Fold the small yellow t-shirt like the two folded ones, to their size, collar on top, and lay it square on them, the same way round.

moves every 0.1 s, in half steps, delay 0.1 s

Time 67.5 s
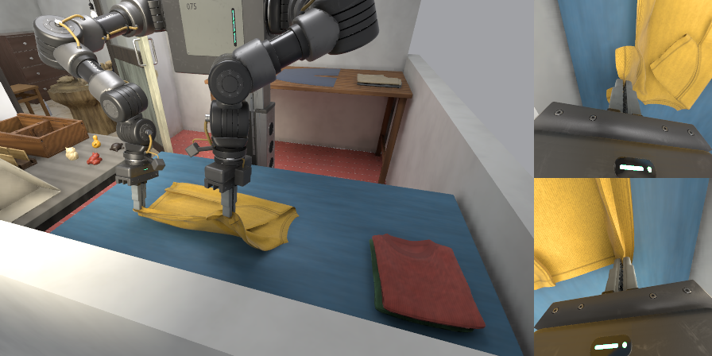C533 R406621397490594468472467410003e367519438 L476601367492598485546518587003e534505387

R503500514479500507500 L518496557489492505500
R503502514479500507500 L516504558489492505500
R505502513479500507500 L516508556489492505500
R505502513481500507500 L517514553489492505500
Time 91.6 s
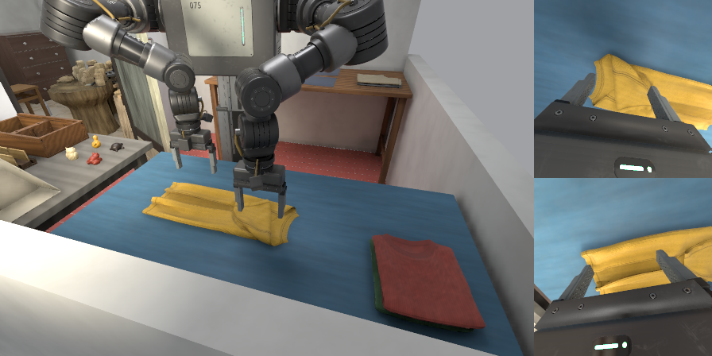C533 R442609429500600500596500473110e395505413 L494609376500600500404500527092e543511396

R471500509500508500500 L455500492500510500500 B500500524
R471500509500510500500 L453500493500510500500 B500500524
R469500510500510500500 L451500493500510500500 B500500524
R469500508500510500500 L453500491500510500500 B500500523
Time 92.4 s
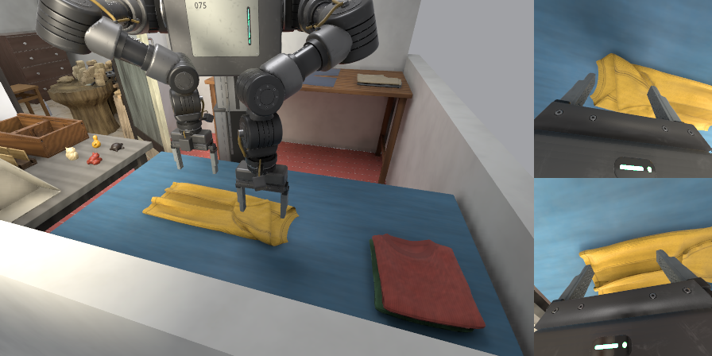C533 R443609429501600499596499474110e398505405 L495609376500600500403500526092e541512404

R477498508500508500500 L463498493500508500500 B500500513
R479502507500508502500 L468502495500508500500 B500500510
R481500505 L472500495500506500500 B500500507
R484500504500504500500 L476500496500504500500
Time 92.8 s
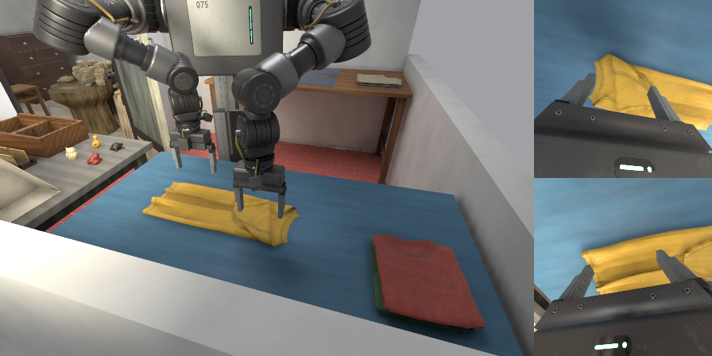C533 R442609429500600499596499472110e399505402 L493609376500600500404500527092e538512406

R488500503500504500500 L481500496500504500500
R491500504 L483500498
R493500504500502500500 L489500498500502500500
L494500499
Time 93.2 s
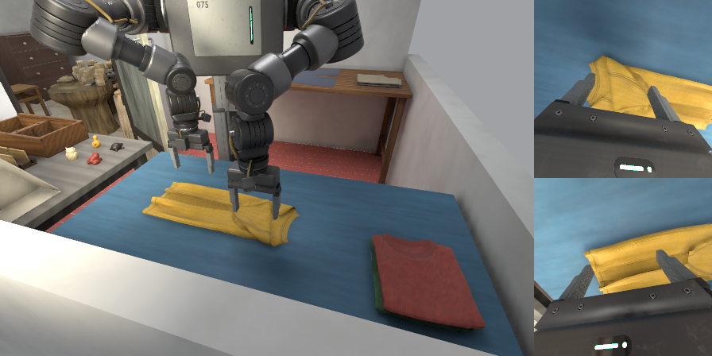C533 R440609430500600500596500471110e398505402 L490609375500600500404500529092e534512406

hold
hold
hold
R500504500 L500504500
R500516500e500516500 L500516500e500516500
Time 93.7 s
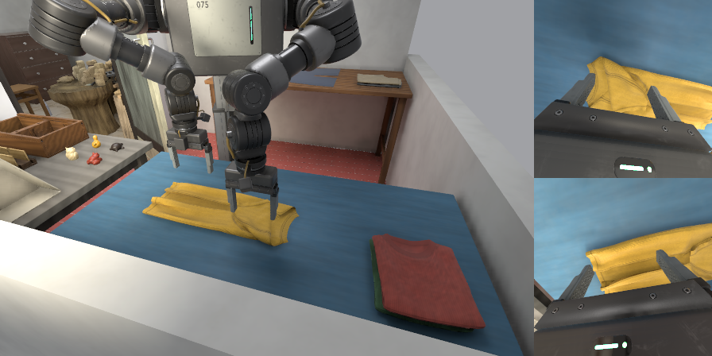C533 R439609430500600499595500470110e397506402 L489609375500600500405500530092e533512406

R500534500e500534500 L500534500e500534500
R500548500e500548500 L500548500e500548500
R500552500e500552500 L500552500e500552500
R500548500e500548500 L500548500e500548500
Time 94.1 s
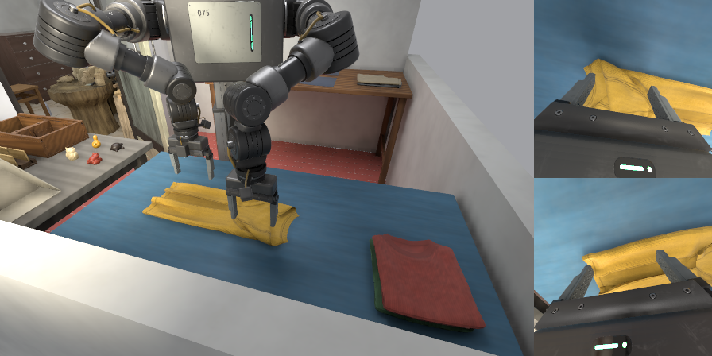C533 R439616430500600500595500470110e397511402 L489616375500600500405500530092e533518406

R500534500e500536500 L500534502e502538500
L500516500
R500502500 L500502500
hold
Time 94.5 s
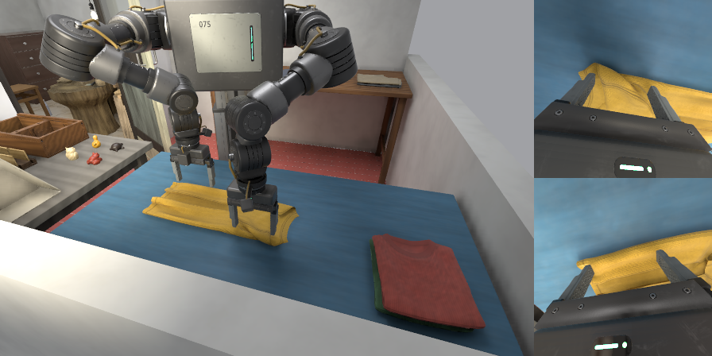C533 R439621430500600499595500470110e397518402 L489621375500600500404500530092e533525406

hold
hold
R500510500 L498510500500500500497
R500518498 L497518503500500500495
R498524499 L497522503
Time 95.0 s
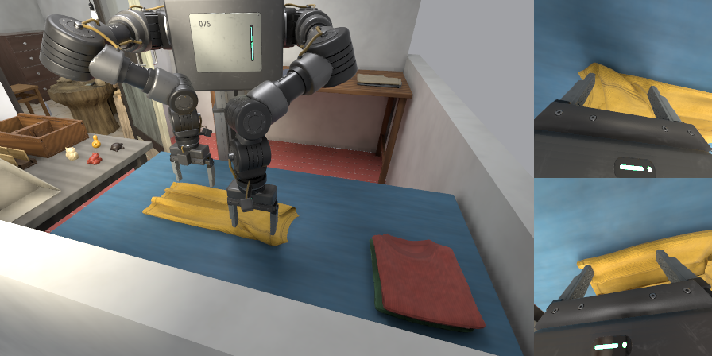C533 R439622430500600499595500470110e397518402 L489622375500600500404500530092e533525406

R497522497 L494520501
R498520499 L494518501
R500518498 L493518504500502500497
R499514496 L495516503
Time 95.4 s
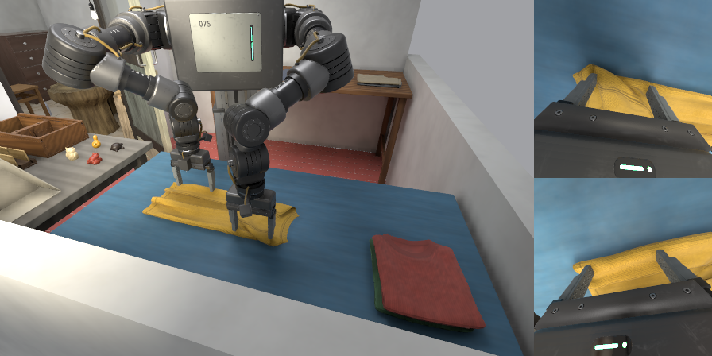C533 R439626429500600500595500470110e396522402 L488626376500600500405500530087e532528407

R499514496 L495514503
R498512499 L497510503
R498510500 L499508502
R500506500 L500506500
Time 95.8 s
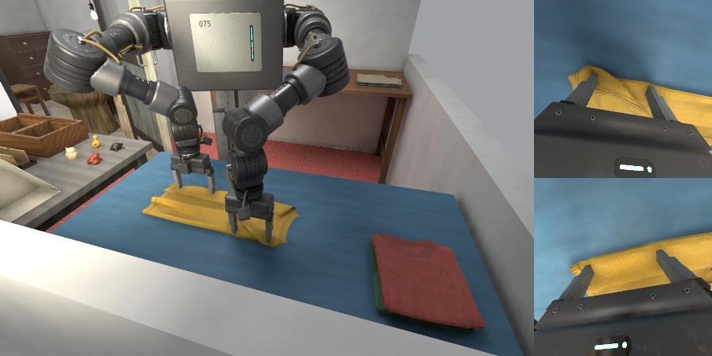C533 R439629429500600500595500470110e396525402 L487628376500600500405500530084e530530407

R500506500502502501500 L500506500
hold
hold
R498504500500500500500
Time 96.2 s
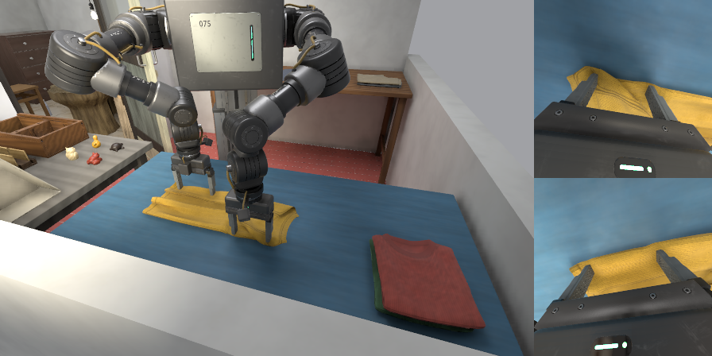C533 R439629429500600500595500470110e396525402 L487629376500600500405500530084e530531407

hold
hold
L502504500500498500504
L504506501500498500508
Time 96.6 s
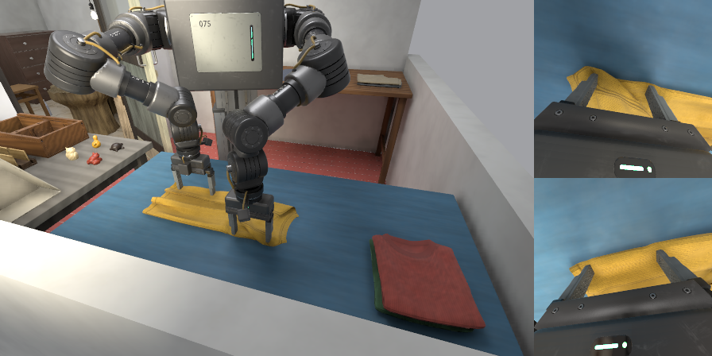C533 R439629429500600500595500470110e395525402 L487629376500600500405500530084e530531407

R500506500 L506506501500496500500
L506504501500496498509
L506504501500496498500
L506504501500496498505
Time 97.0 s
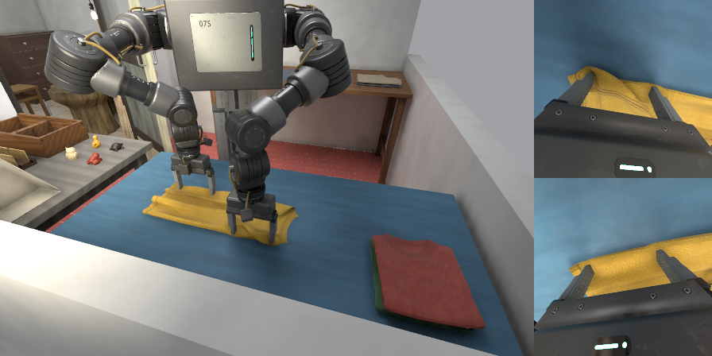C533 R439629429500600500595500470110e395525402 L488629376500600500404499528096e532531407

L508504500
L508504500500496498500
hold
hold
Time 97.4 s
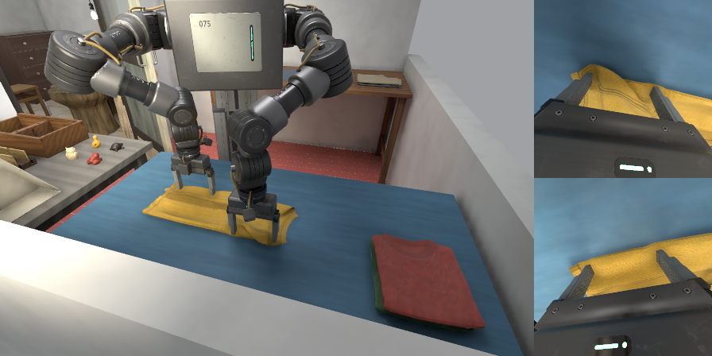C533 R439629429500600500595500470110e395525402 L489629376500600500403499526102e533531407

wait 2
L504506499500500502500
L503506497501500504500
R505506503500504500500 L501506496500504502500
R512506507500510500500 L498504492500508500500
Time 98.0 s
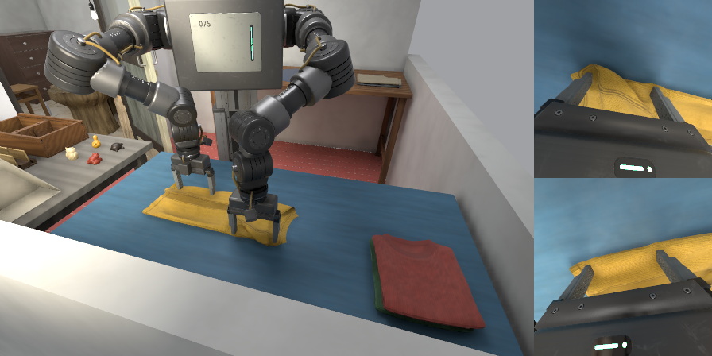C533 R439629429500600500595500470110e395525402 L489629376498600501403498526102e534531407

R517506512500514500500 L495504489500512498500
R522504513500514500500 L495504487500514500500
R524504515500514500500 L495504487500514500500
R526506514500516500500 L493504487500514500500
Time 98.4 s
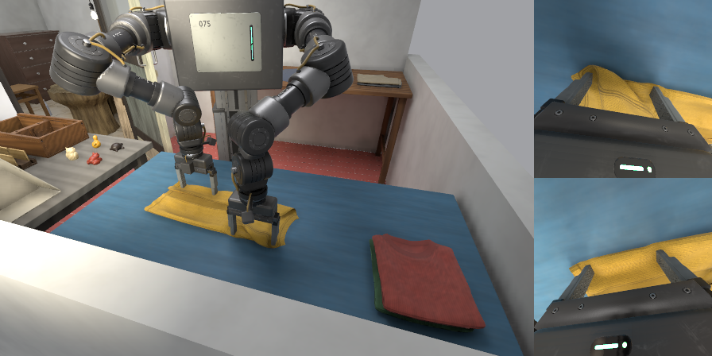C533 R441629431500600500593500463110e399526402 L488629375497600501405497532101e532531407

R526506514502516500500 L491504488500516498500
R526506514502516500500 L491504488498516499500
R529506516502516500500 L491504488498518500500
R530504515500518500500e540506503 L491504488500518500500
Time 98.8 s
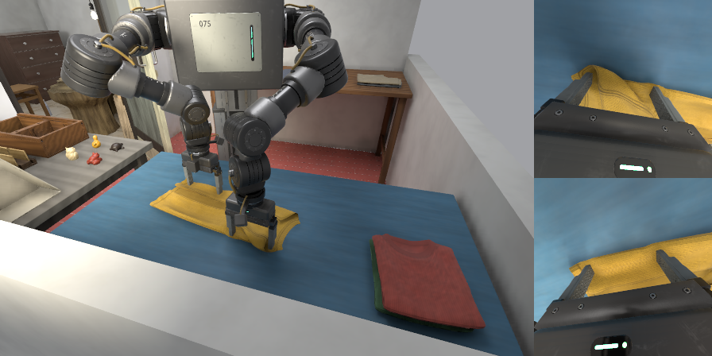C533 R446629433500600500589500454110e404527402 L487629373498600501409497541101e529531407

R532504515500518500500e540504503 L489504488500518500500
R530506511500518500500 L489504490500516498500
R520506507 L492504492498512499500
R509504504
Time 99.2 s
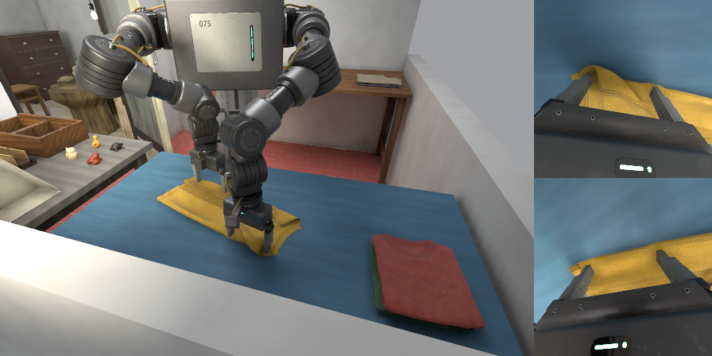C533 R451629435500600500583500444110e411528403 L485629371498600502414497551101e525531407

hold
L500504498500500500500
hold
hold
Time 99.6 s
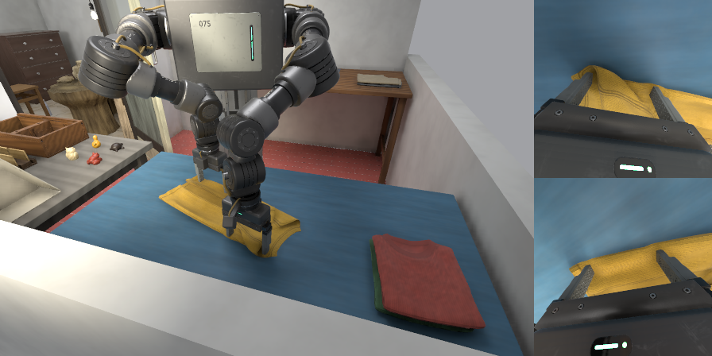C533 R452629436500600500582500443110e412528403 L485629370498600502416497554101e524530407

hold
R514506505502508500500 L497504495498506500500
R525506508502514500500 L492504492498514500500
R534504512500518500500 L487504491500518500500
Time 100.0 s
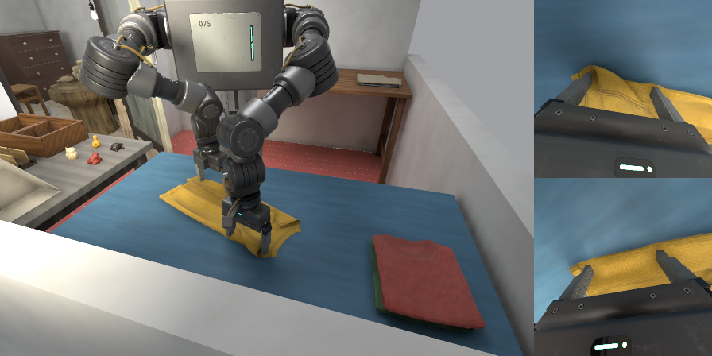C533 R453629436500600500580500440110e412528403 L484629370498600502417497556101e524531407

R534506512500520500500 L487504491500520498500
R536506512500520500500 L485504491500520500500
R535504510502520500500 L486504493498520500500
R537506509500520500500 L484504494498520500500
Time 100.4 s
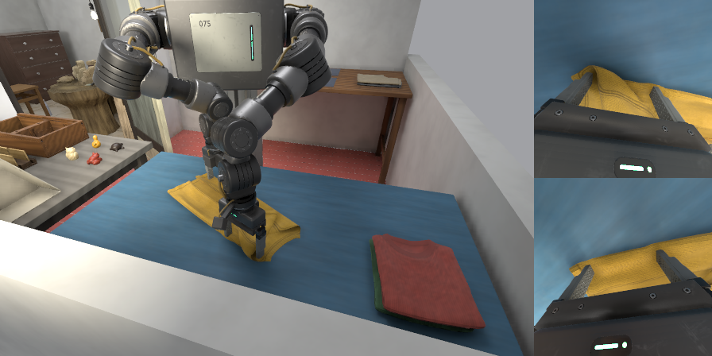C533 R459629438500600500572500431110e418529404 L482629369498600502425497566101e519530408

R539506509500522500500 L484504494498520500500
R539504509500522500500 L484504494500520500500
R537506507502520500500 L485504496500520500500
R536506506502520500500 L485504497500520498500
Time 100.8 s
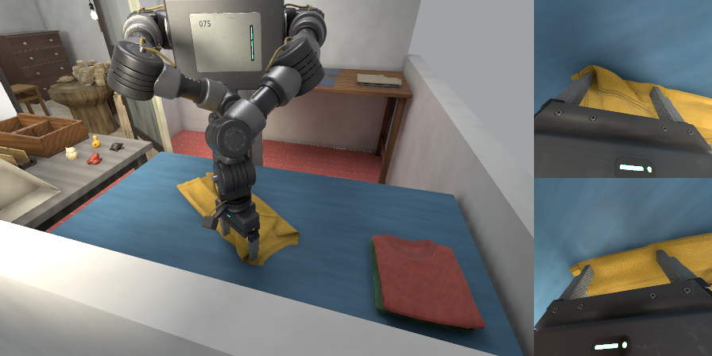C533 R466629440500600500562500422110e425531406 L479629368498600502434497575101e515530409

R538504505500520500500 L483504498500520498500
R538506505500520500500e533504510 L483504498500522500500
R538506503500520500500 L484504500498520500500
R537504501502520500500 L485504499498520500500
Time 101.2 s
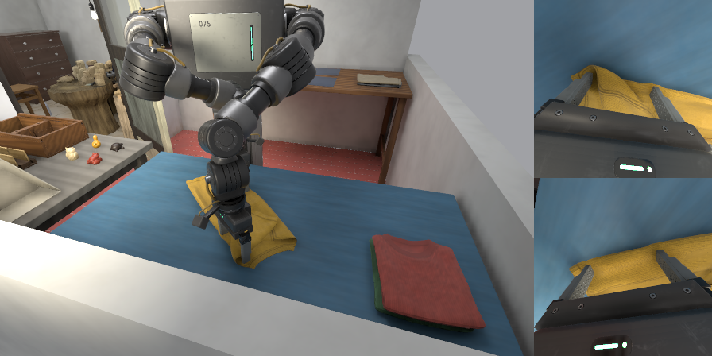C533 R473629441500600500552500415110e430531407 L476629368499600503444497583101e511531410

R537506501502520500500 L484504502498520500500
R535506502500520500500 L486504501500520500500e485512506
R533504502500518500500 L484504504500518500500
R533504502500518500500 L486506503500518500500
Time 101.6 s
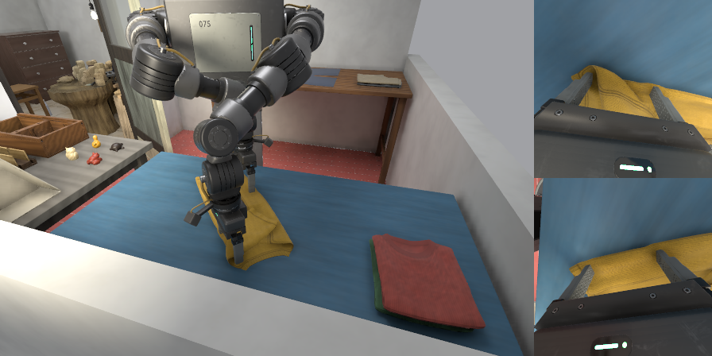C533 R479629441500600500540500409110e435532409 L474629368499600503455497589101e508531410

R533506500502518500500 L486504503500518500500
R533506498501518498500 L487504505500518500500
R532504496501516498500 L487504505500516500500
R530506497500516500500 L487504505498516500500
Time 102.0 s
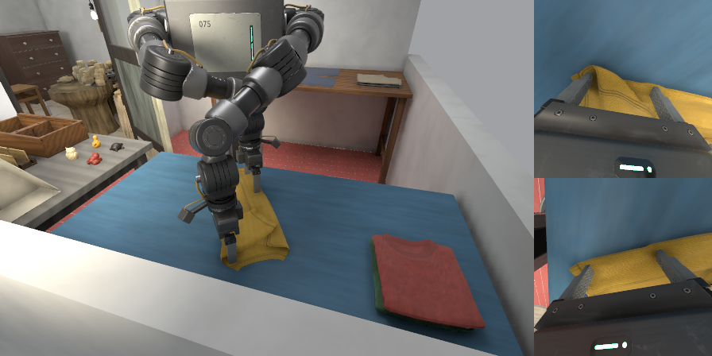C533 R485629441500600500530500405110e439533411 L471629369499600503465497594101e506532411

R530506497500516500500 L487504505498516500500
R528504497500516500500 L489504507498516500500e496508501
R528506495500514500500 L489504507500514500500
R526506496500514500500 L491506506500514500500
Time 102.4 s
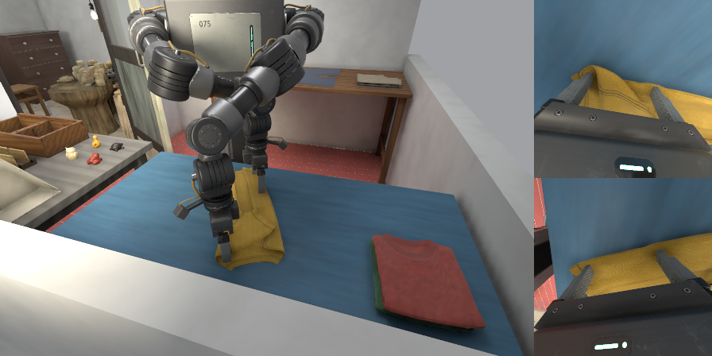C533 R490629440500600500520500402110e443534412 L469629370499600502475498597101e504531411

R524504496500512500500 L491506506500512500500
R516506498 L495504503500508500500
hold
hold
